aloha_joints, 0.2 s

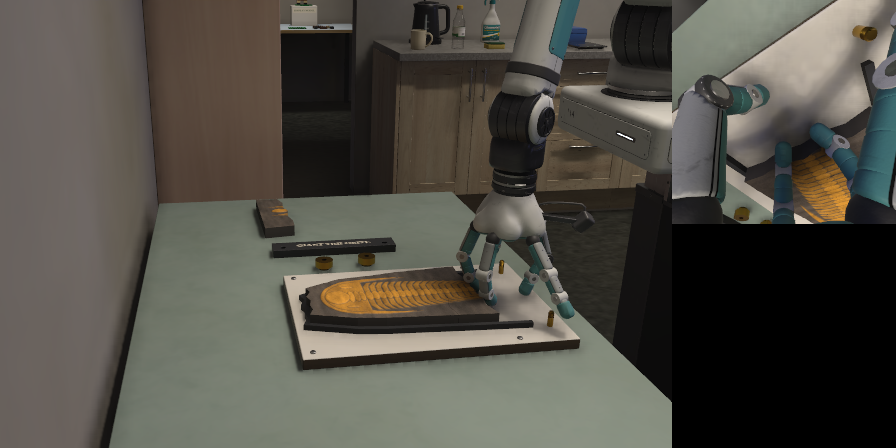R joints -35 32 128 -1 19 32, 382 228 886, 1 0 -100, 100 8 1, 52, tips 0 -35 147, 112 -36 130, 21 27 146, -20 26 146, -113 -37 129. Torso joints 762. Base. Camera 778 1144 1332, -15 -93 -34, -99 16 1
[-0.618, 0.564, 2.240, -0.023, 0.332, 0.558, 0.33, 0.000, -0.035, 0.147, 0.112, -0.036, 0.130, 0.021, 0.027, 0.146, -0.020, 0.026, 0.146, -0.113, -0.037, 0.129, 0.762, 0.000, 0.000, 0.000]

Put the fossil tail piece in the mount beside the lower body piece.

[-0.618, 0.564, 2.240, -0.017, 0.333, 0.551, 0.35, 0.000, -0.035, 0.146, 0.112, -0.036, 0.130, 0.021, 0.029, 0.147, -0.021, 0.031, 0.147, -0.113, -0.036, 0.129, 0.762, 0.000, 0.000, 0.000]
